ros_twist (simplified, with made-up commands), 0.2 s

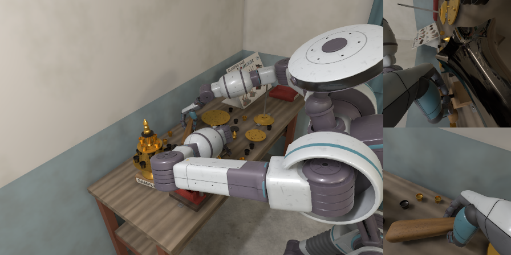R 813 -423 57, -8 28 -96, 98 -17 -13, 28, tips 3 35 150, 31 79 153, 7 88 156. L 669 -316 73, 79 3 -61, -3 100 1, 0, tips 25 -42 135, 28 -66 135, 9 -56 79. Base. Camera 113 775 983, 41 -72 -56, -89 -45 -7

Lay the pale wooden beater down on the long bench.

right_twist: {linear: {x: 0.000, y: 0.000, z: 0.000}, angular: {x: 0.00, y: 0.00, z: 0.00}}
right_gripper: {position: 0.013}
right_thumb: {thumb_x: 0.000, thumb_y: 0.000, thumb_z: 0.000}
right_index: {index_x: 0.000, index_y: 0.000, index_z: 0.000}
right_middle: {middle_x: 0.000, middle_y: 0.000, middle_z: 0.000}
left_twist: {linear: {x: 0.020, y: 0.002, z: -0.022}, angular: {x: 0.00, y: 0.00, z: 0.00}}
left_gripper: {position: 0.000}
left_thumb: {thumb_x: -0.002, thumb_y: 0.005, thumb_z: 0.003}
left_index: {index_x: 0.000, index_y: 0.000, index_z: 0.000}
left_middle: {middle_x: 0.000, middle_y: 0.000, middle_z: 0.000}
cmd_vel: {linear: {x: 0.000, y: 0.000}, angular: {z: 0.00}}
